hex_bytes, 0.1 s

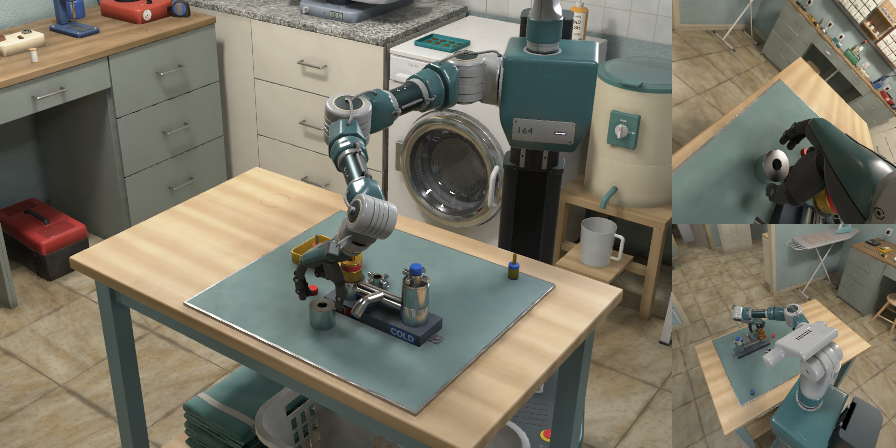R -41 932 1462, 1 100 0, -84 1 54, 61, tips 15 9 124, 24 85 125, 6 84 125, -10 40 66, -22 39 59. Base. Camera 1001, -1 47 88, 100 1 0

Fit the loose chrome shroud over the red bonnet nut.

7F980485580080080065780381A8058007D78008007E4800800800800800800800800800800
